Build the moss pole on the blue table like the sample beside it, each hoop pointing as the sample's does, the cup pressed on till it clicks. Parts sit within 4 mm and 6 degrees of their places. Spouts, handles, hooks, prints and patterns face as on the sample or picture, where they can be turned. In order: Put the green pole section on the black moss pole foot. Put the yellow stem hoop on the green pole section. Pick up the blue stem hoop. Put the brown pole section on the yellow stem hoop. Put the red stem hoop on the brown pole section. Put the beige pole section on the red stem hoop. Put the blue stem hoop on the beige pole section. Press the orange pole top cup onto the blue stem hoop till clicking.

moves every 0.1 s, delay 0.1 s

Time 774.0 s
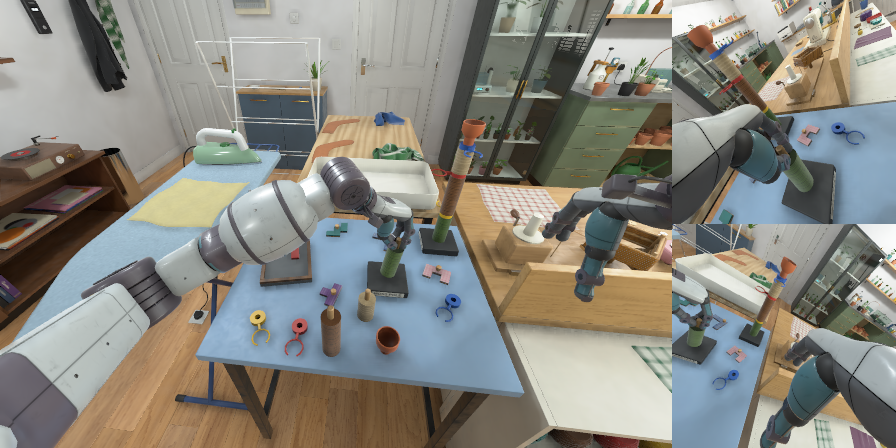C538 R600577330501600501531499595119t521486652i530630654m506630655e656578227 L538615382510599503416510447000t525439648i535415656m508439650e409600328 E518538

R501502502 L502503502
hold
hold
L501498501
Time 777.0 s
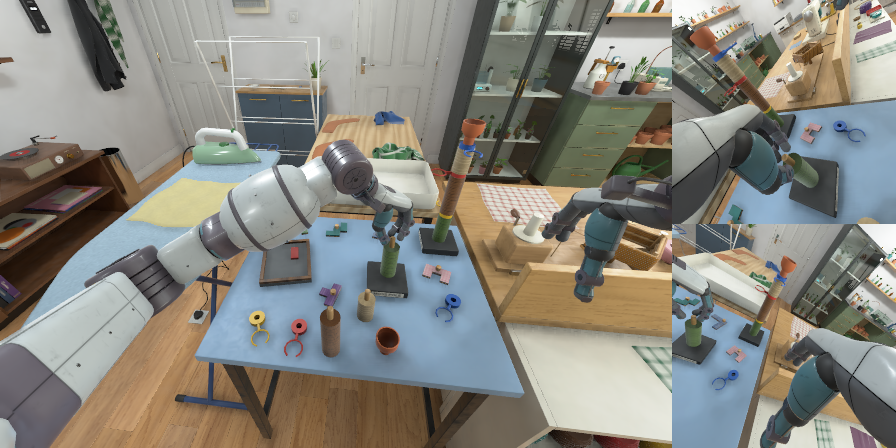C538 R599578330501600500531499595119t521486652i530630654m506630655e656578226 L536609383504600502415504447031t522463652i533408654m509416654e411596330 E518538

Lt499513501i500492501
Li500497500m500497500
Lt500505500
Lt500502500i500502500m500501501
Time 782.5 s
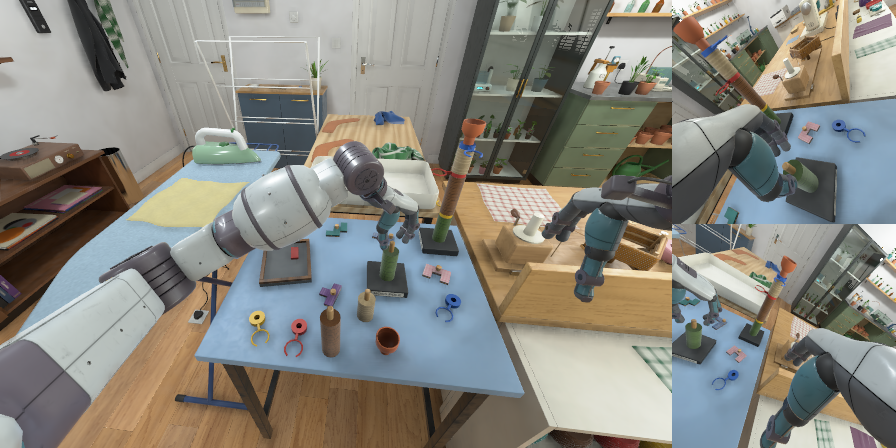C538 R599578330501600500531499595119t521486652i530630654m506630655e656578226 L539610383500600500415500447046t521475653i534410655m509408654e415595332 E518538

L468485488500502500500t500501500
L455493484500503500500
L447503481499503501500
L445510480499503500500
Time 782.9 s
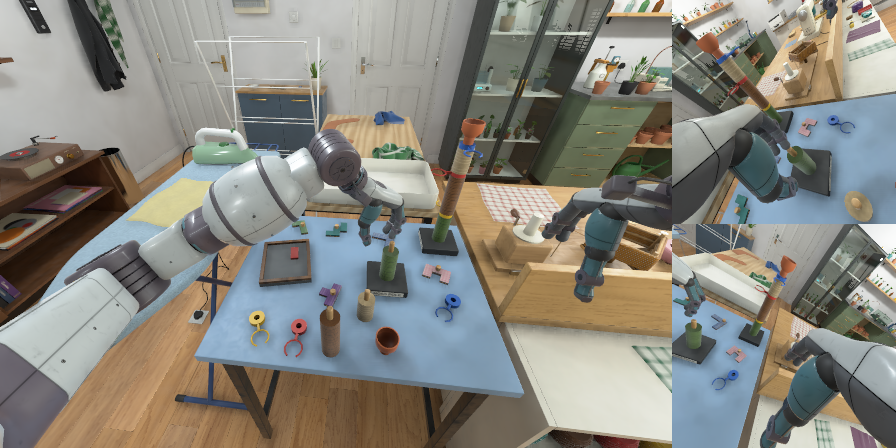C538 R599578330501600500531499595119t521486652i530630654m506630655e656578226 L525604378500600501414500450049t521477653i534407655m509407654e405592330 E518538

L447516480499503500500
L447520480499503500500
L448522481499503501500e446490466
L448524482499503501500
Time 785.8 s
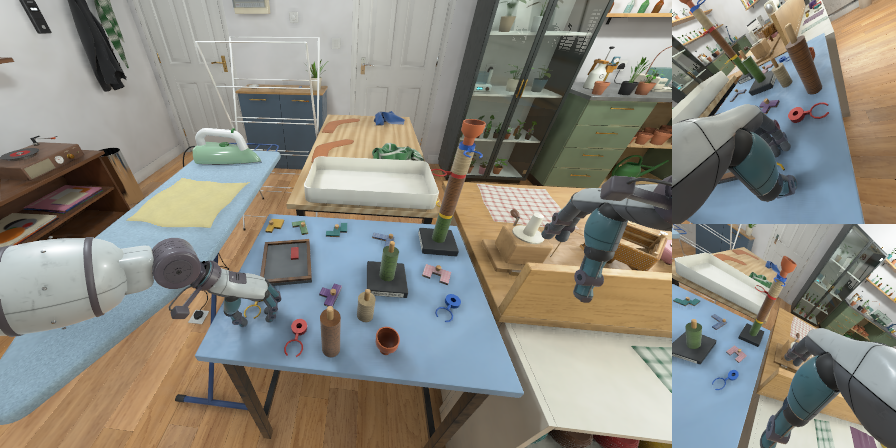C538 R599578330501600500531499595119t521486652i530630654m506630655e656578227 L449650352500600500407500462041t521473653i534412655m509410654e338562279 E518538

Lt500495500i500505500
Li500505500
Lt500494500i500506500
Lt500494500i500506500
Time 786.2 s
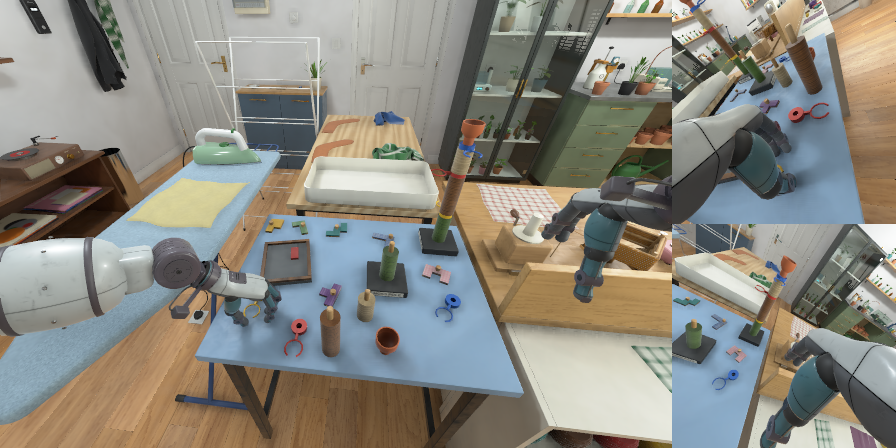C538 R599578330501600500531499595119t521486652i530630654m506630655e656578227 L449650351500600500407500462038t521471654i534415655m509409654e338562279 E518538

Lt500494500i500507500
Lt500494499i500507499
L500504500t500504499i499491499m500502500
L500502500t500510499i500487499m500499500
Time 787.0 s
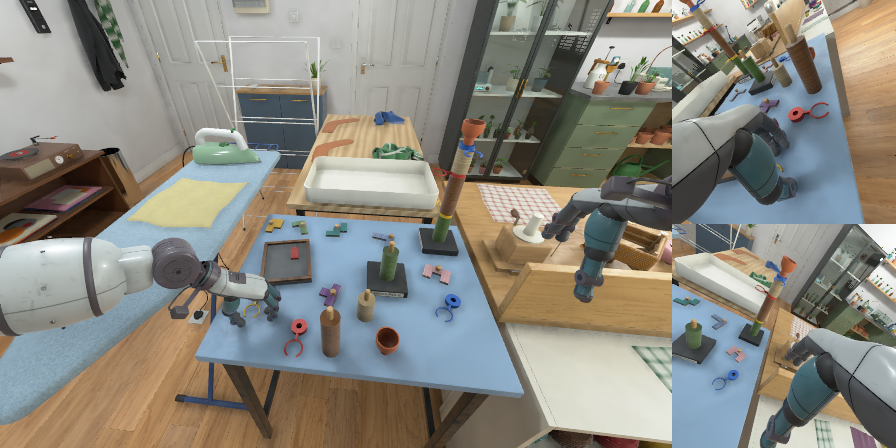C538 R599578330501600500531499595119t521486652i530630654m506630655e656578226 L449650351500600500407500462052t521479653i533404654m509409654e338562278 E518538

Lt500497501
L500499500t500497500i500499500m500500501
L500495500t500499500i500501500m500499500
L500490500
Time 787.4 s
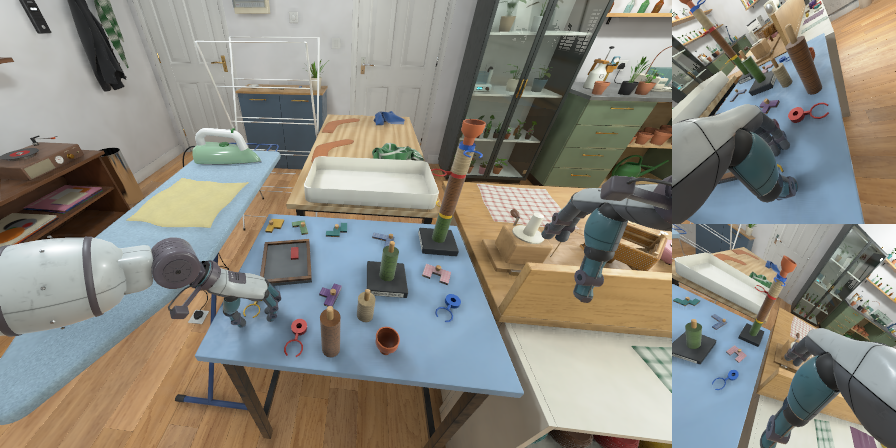C538 R599578330501600500531499595119t521486652i530630654m506630655e656578226 L449649351500600500407500462049t521476653i533406654m509408655e338562278 E518538

L500480500i500501500
L500474500
L500475500
L501483500500498500500
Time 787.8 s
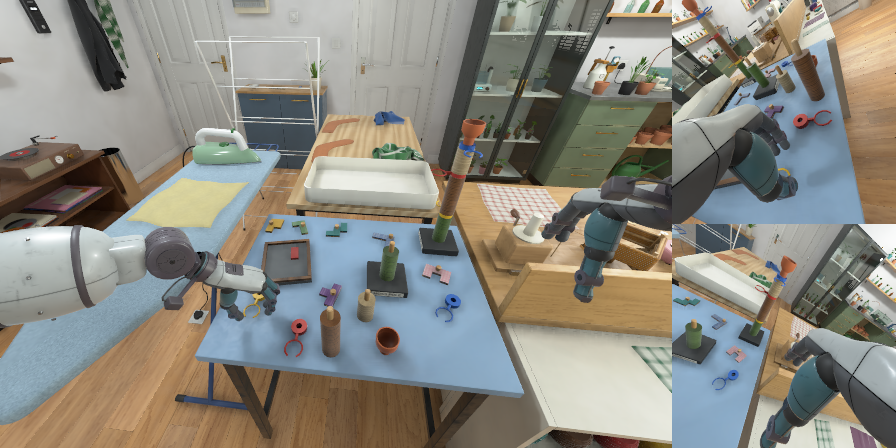C538 R599578330501600500531499595119t521486652i530630654m506630655e656578226 L449642351500600500407500462049t521476653i533407654m509407655e337558278 E518538

L500493500499488500500
L500498500499478501500
L500500499500471501500
L501500499501470500500
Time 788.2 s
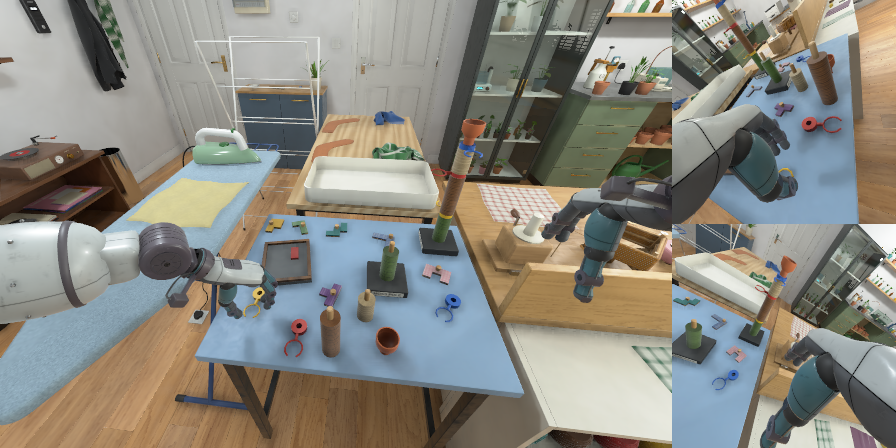C538 R599578330501600500531499595119t521486652i530630654m506630655e656578226 L449639351499600499417499444049t521476653i533407654m509407655e336554277 E518538

L501500499501470500500
L501500500500470500500
L501500500501465501500
L501501501501458501500
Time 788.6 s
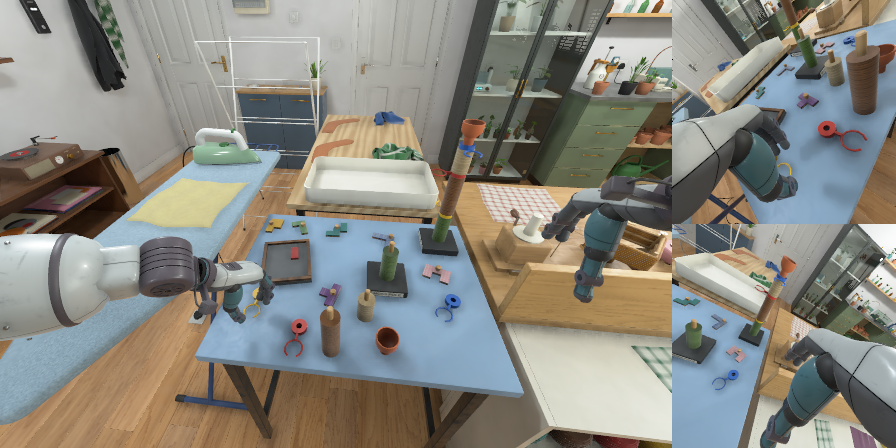C538 R599578330501600500531499595119t521486652i530630654m506630655e656578226 L449639351500600499454499411049t521476653i533407654m509407655e336557277 E518538

L501500501501456501500
L500500501501460501500
L500499501501467502500
L500497504500478502500
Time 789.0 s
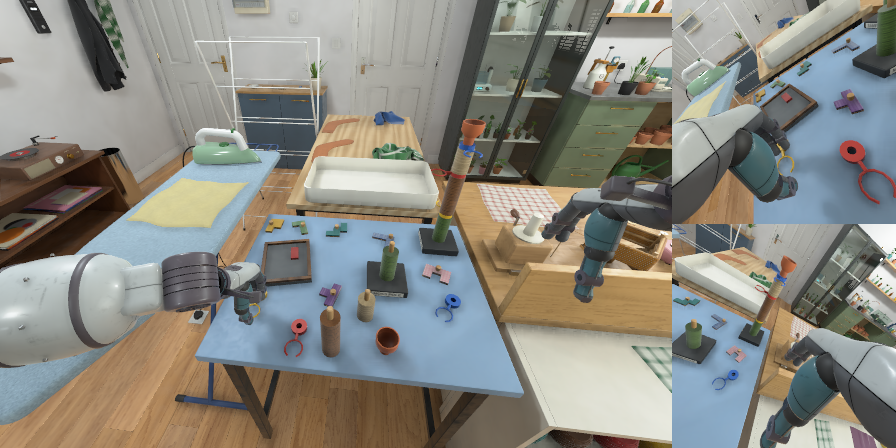C538 R599578330501600500531499595119t521486652i530630654m506630655e656578226 L449638351501600500503500400049t521476653i533407654m509407655e341572279 E518538

L500493510500485502500
L499488518500485502500e518523517
L499484524500482501500
L499482527500481501500
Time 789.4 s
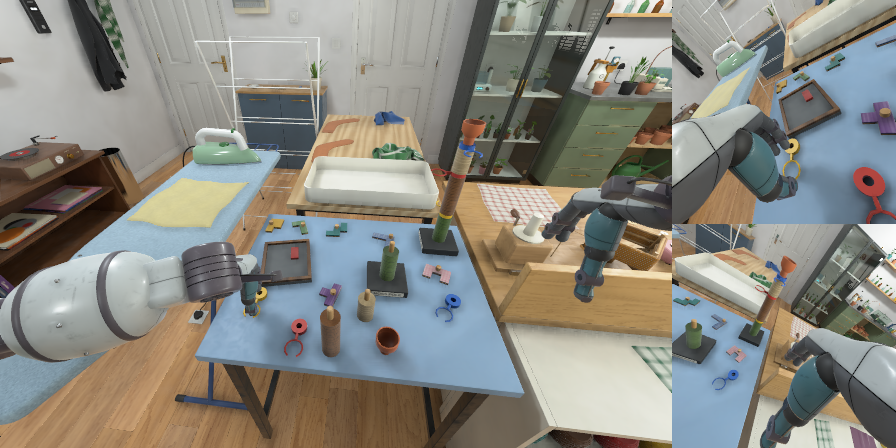C538 R599578330501600500531499595119t521486652i530630654m506630655e656578227 L449633358501600500531500405049t521476653i533407654m509407655e350587286 E518538

L498484527500481501500
L498489524500481501500
L498495519500480501500
L498503514500480501500
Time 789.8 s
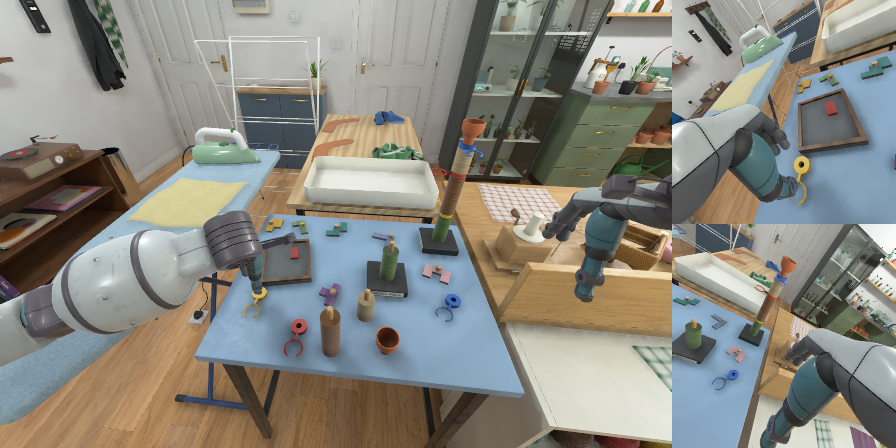C538 R599578330501600500531499595119t521486652i530630654m506630655e656578227 L448628367501600500555499417049t521476653i533407654m509407655e360596293 E518538

L498513510500481501500e522516512
L498523507500481501500e513501514
L497527504500483501500e505489515
L497523502500488501500e502489511
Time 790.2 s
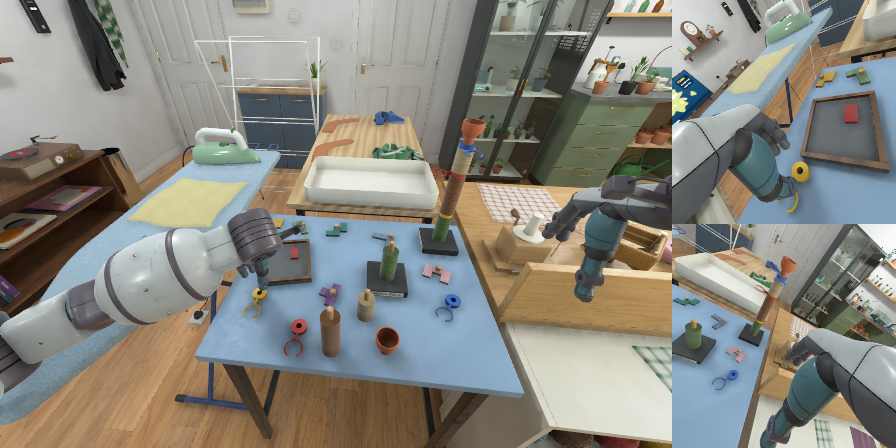C538 R599578330501600500531499595119t521486652i530630654m506630655e656578226 L447636370500600500575500434049t521476653i533407654m509407655e366598299 E518538

L498515501500494501500e502496505
L500507500e501499502
L500503499500499500500
L500500500
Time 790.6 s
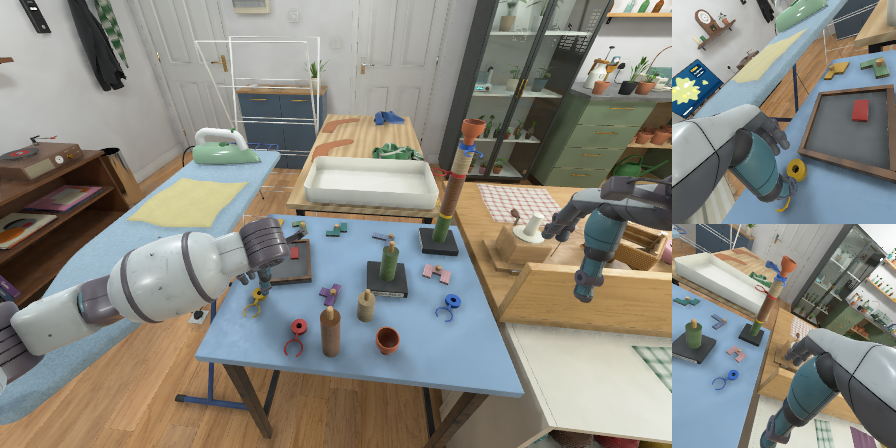C538 R599578330501600500531499595119t521486652i530630654m506630655e656578226 L447640370500600500579500439049t521476653i533407654m509407655e367597300 E518538

hold
Lt500499500m500502500
L501504501t500498500m500501500
L502509502t500494499i500502500m500503499
L502517502t500499500m500501500
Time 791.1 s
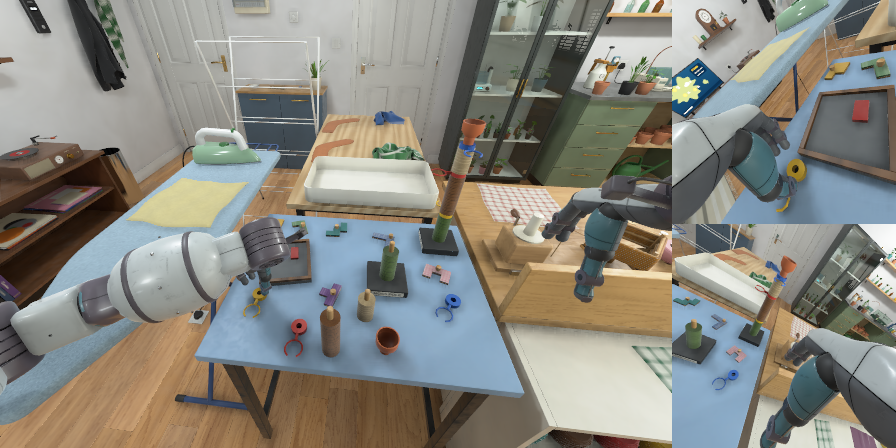C538 R599578330501600500531499595119t521486652i530630654m506630655e656578226 L447641371500600500579500439048t521476653i533407654m509408655e367598300 E518538

L502522501
L501522501
L500516500t500499500m500501500
L500509500t500496500m500505500
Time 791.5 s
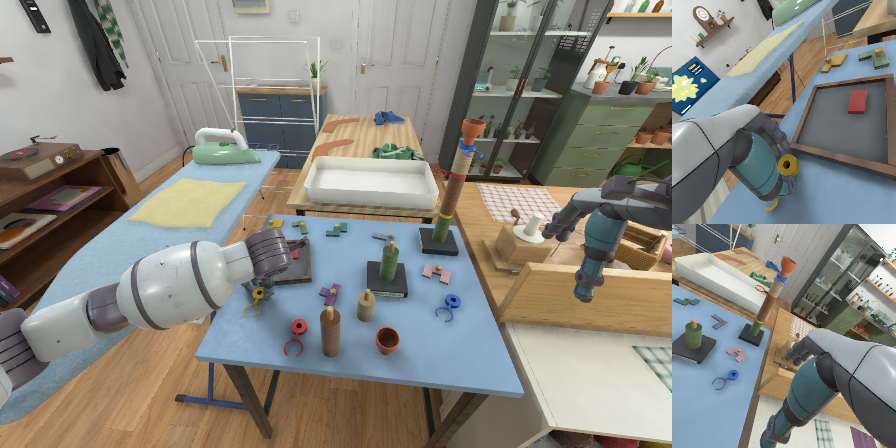C538 R599578330501600500531499595119t521486652i530630654m506630655e656578226 L448649371500600500579500439045t521474653i533409654m509409655e368601298 E518538

L500505500t500495500m500505500
Lm500505500
Lt500495500i501500500m500505500
Lt500494500m500505500
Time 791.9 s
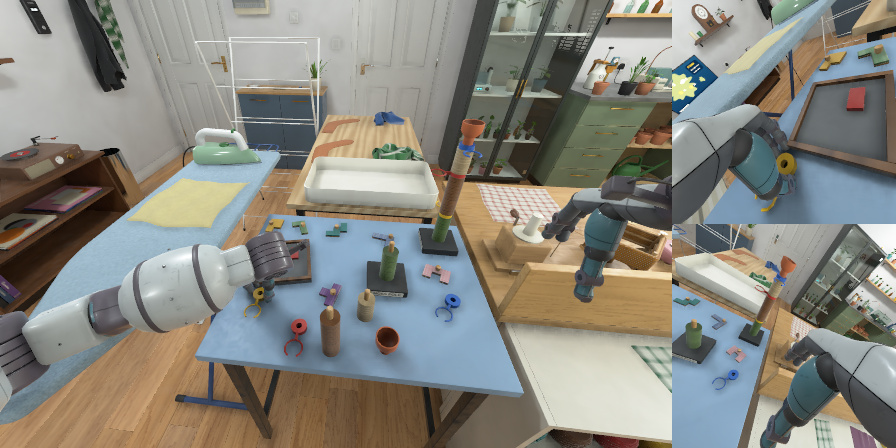C538 R599578330501600500531499595119t521486652i530630654m506630655e656578227 L448650372500600500579500439041t521473654i533408654m509414655e368601299 E518538

Lm500505500
Lt501497499i500501500m500501499
Lt501491498i499504500m500503499
Lt501484496i499507499m500505497
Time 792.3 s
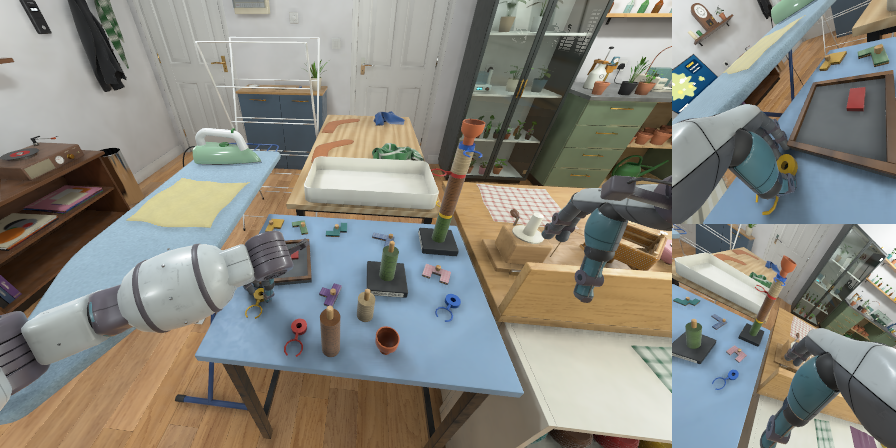C538 R599578330501600500531499595119t521486652i530630654m506630655e656578227 L448650371501600500579499439039t521472654i534408655m509418655e368601299 E518538

L500502500t502481496i499508499m499508497
L501494499t501484497
L504486500500503500500m499511497e499493505
L510479501500509500500t498488497m500512496
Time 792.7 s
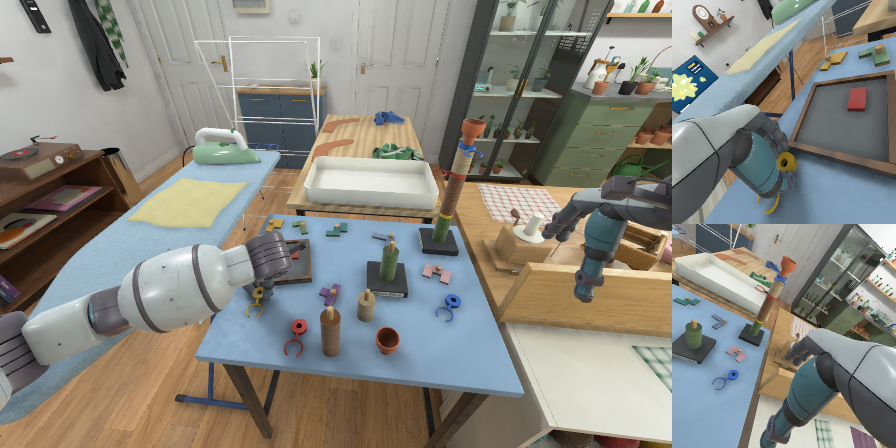C538 R599578330501600500531499595119t521486652i530630654m506630655e656578226 L448649371500600500579500439032t523466653i533412654m508416655e368601298 E518538

L518477502500515500500
L527476503500519500500
L533475504500520500500
L538472506499520500500t497490498
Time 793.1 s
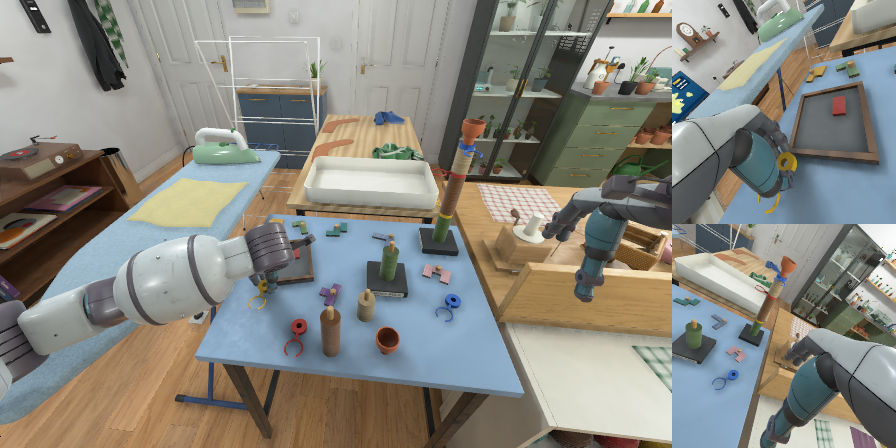C538 R599578330501600500531499595119t521486652i530630654m506630655e656578227 L454641372499600500567500426030t523466653i533415654m509416655e368598302 E518538

L542471506499520499500t497492498i500500499m500511496e517494521
L546470506500520499500t497493498i500499500m500510496e520494523
L548470506500520499500t498492498e523495523
L549471507500520499500t498492498m500509497e527497524
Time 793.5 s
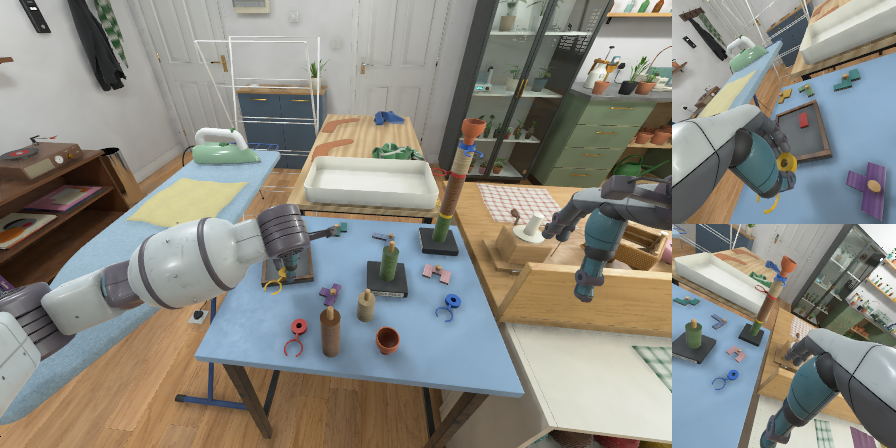C538 R599578330501600500531499595119t521486652i530630654m506630655e656578227 L470629374499600500544500410032t522468653i533415653m509416655e375596310 E518538

L550471508500520499500t499491498e529496524
L551473507500520499500t499489497i500501500m499509497e531496524
L551473507500520499500t499487497i500502500m499510497e532495523
L551476507500520499500t499487497e532495522
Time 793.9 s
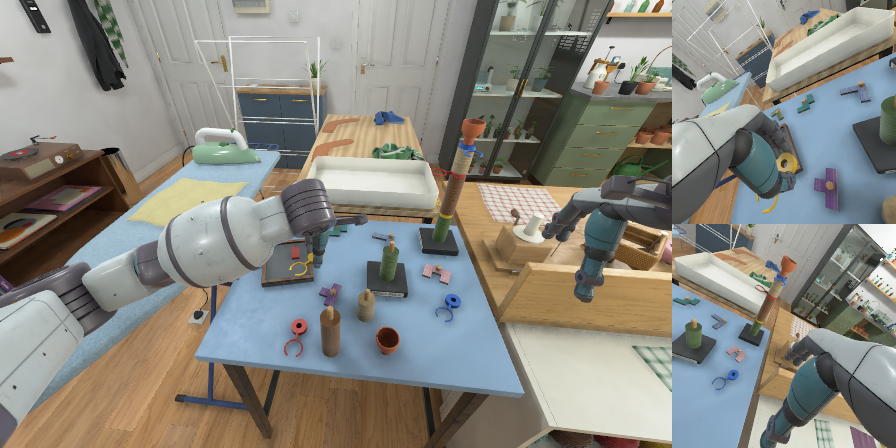C538 R599578330501600500531499595119t521486652i530630654m506630655e656578227 L491617377499600500517500401032t521468653i533414654m509417655e388594320 E518538

L551477507500520499500t499486497i500503499m500513496e533493521
L550480508500520499500e532493519
L549483508500520499500e531493517
L547487507500520499500e529494514
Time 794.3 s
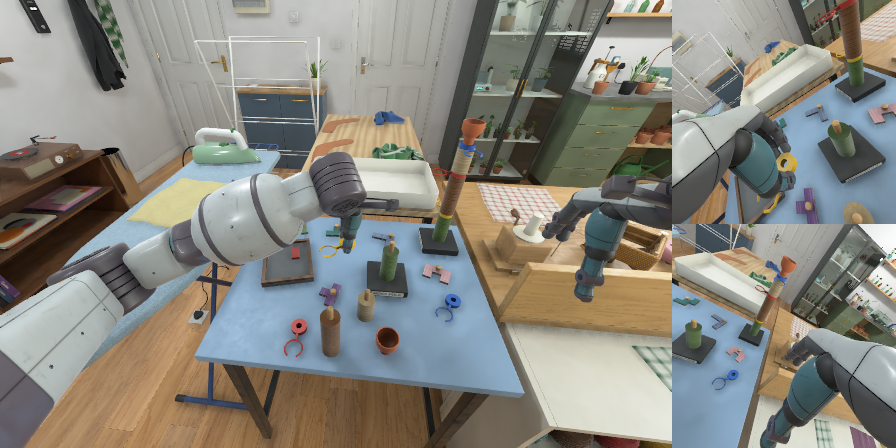C538 R599578330501600500531499595119t521486652i530630654m506630655e656578227 L514607380499600499485499401030t521467653i533417653m509417655e404591330 E518538

L544491507500520499500e526495512
L540496507500519499500e523497509
L535501506500519499500e518499507
L529505505500519498500e512500503
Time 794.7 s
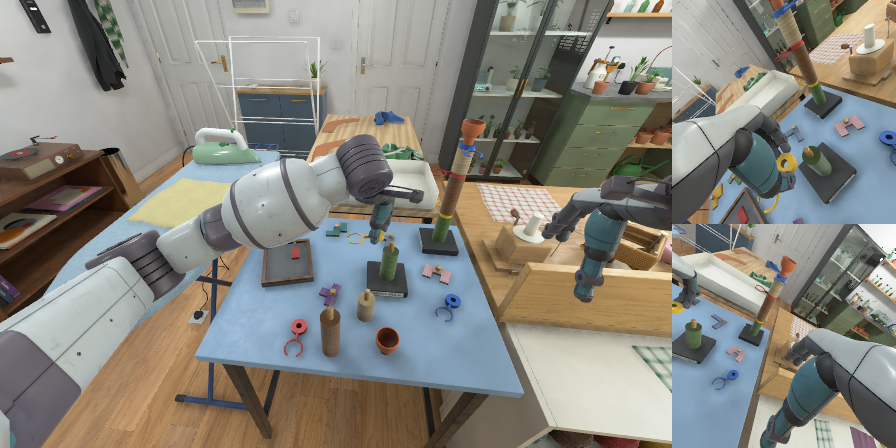C538 R599578330501600500531499595119t521486652i530630654m506630655e656578227 L532604382498600499459499409030t521467653i533417653m510417655e415589335 E518538

L521509504500516498500
L510508503500509499500
L502508501500504499500
L500506500t498487497
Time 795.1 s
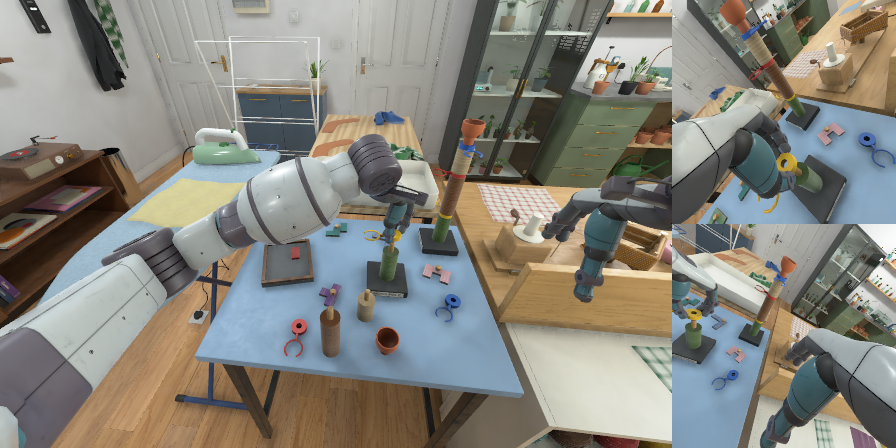C538 R599578330501600500531499595119t521486652i530630654m506630655e656578226 L539606384499600500442499418030t521467653i533417653m510417655e417589335 E518538

L499505500t498490498i500499501m499511497
hold
Lm499511496
Lt498493499i500499500m500509497
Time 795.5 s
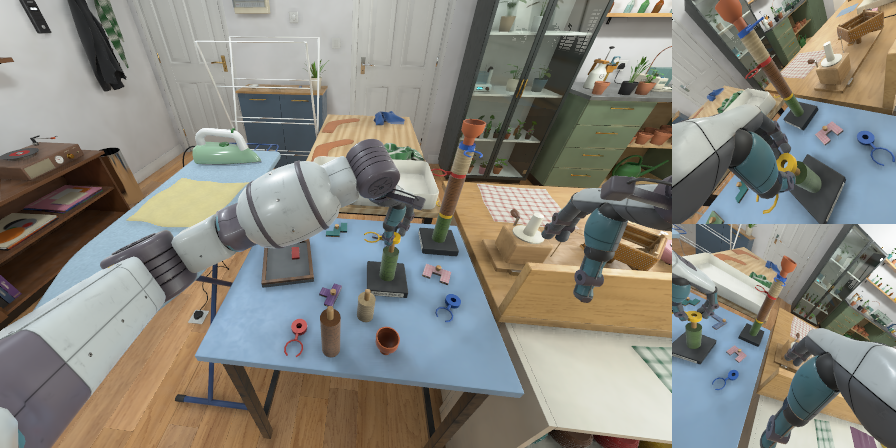C538 R599578330501600500531499595119t521486652i530630654m506630655e656578226 L539608384500600500442500419031t521468653i533416654m509417655e416590335 E518538

hold
Lt498492498
L500501498502501500500t499491498
L501503496505503500500
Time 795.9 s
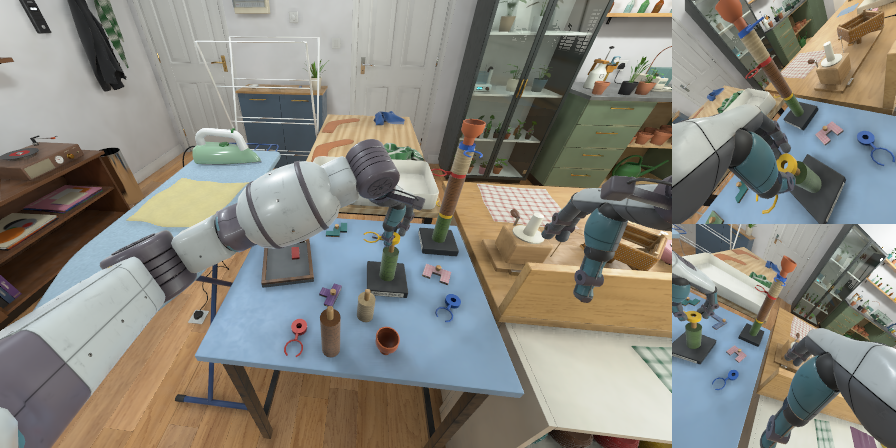C538 R599578330501600500531499595119t521486652i530630654m506630655e656578226 L539608384500600500442500419033t520469654i533415654m510418655e416590335 E518538

L501505496
L500506499502501500500
L500507501
L500509501
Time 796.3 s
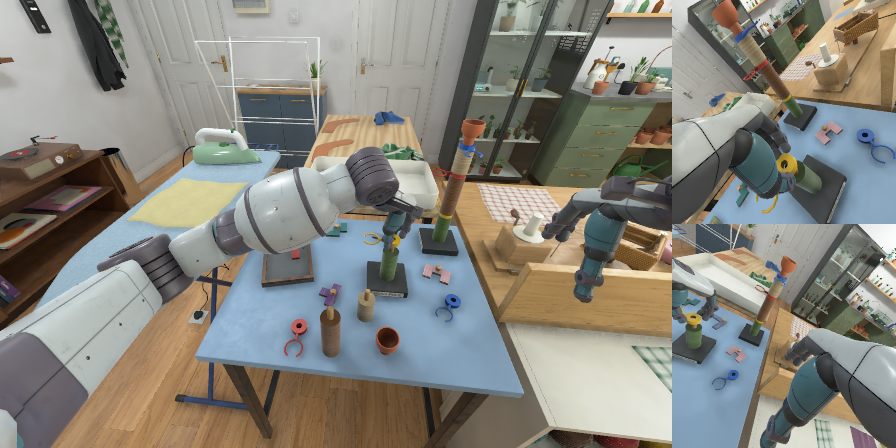C538 R599578330501600500531499595119t521486652i530630654m506630655e656578226 L539610383500600505440504420033t520469653i533415654m510418655e415591334 E518538

L500511500t500490498m499509497
L500512499t500489498i500501500
L500511499
L500511500
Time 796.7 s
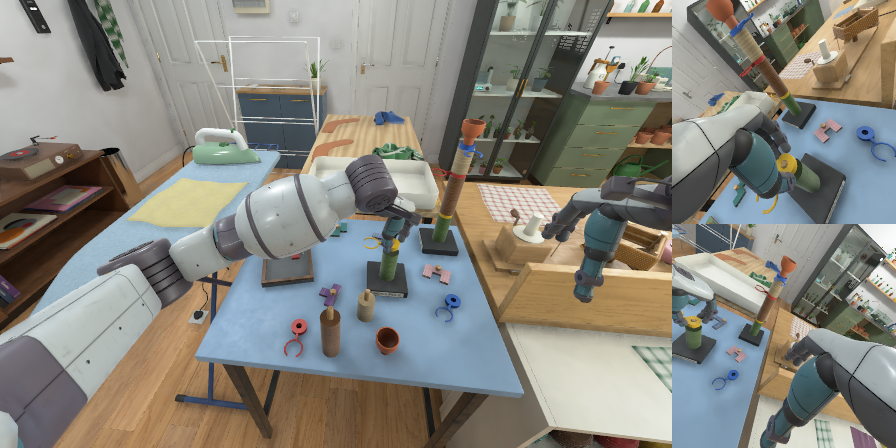C538 R599578330501600500531499595119t521486652i530630654m506630655e656578226 L539614383500600505440504420032t521469653i533415654m509417655e415593333 E518538

L500509500t499490498m500510496
L500507500t499492498m500509497
L500504500t500497499m500504499
Lt500501500m499500500
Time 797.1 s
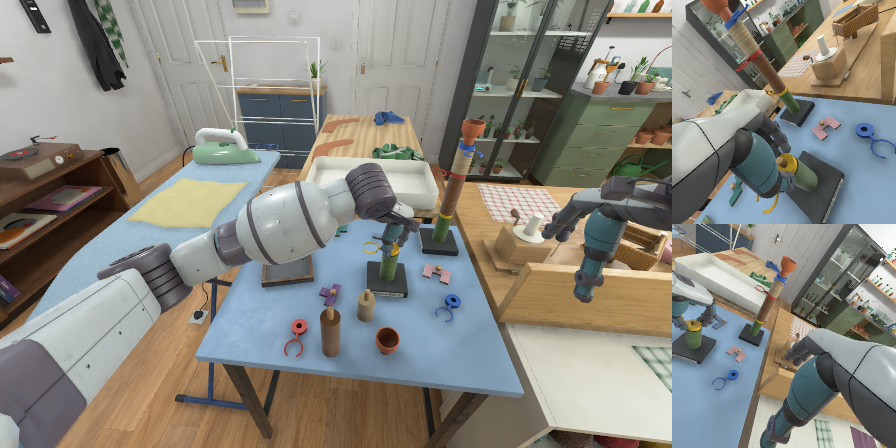C538 R599578330501600500531499595119t521486652i530630654m506630655e656578226 L539618383500600505440504420032t521469653i533416654m509417655e414595331 E518538

Li500499500m500499500
Li500498500m500499500
L500501500t500501500m500499500
Lt500502500i500497500m500498500
Lt500505500i500496500m500496500
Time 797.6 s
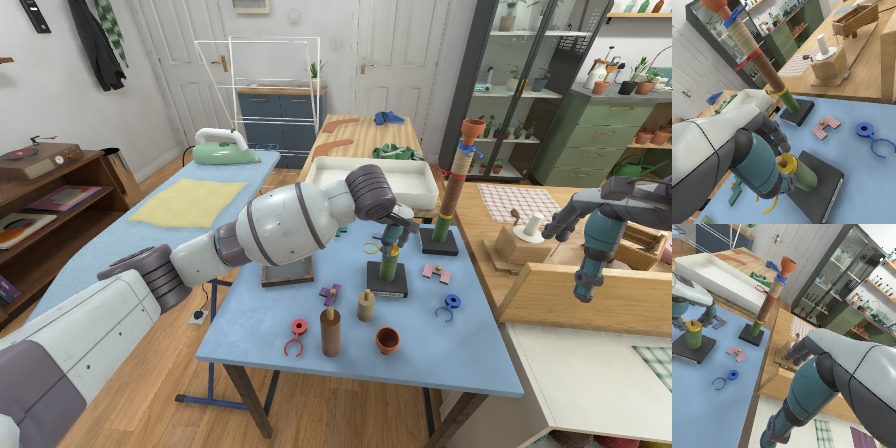C538 R599578330501600500531499595119t521486652i530630654m506630655e656578226 L539618383500600505440504420036t521470653i533414654m509415656e414595331 E518538

Lt500504500i500498500
Lt500502500m500496499
Lm500498499
Ri501500500m501500500 Li500500501
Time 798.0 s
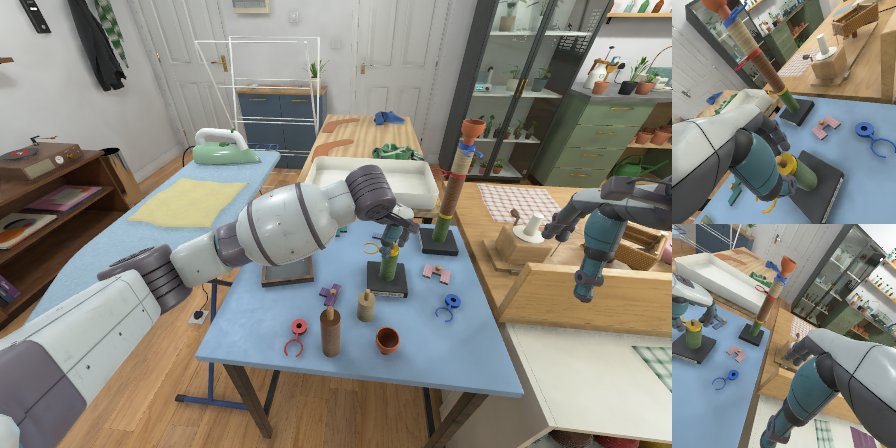C538 R599578330501600500531499595119t521486652i530630654m506630655e656578226 L539618383500600505440504420043t521474653i533411654m509410655e414595331 E518538

Ri503500500m502500500
Ri503500500m503500500 Lm500501500
Lt501499500
hold
hold
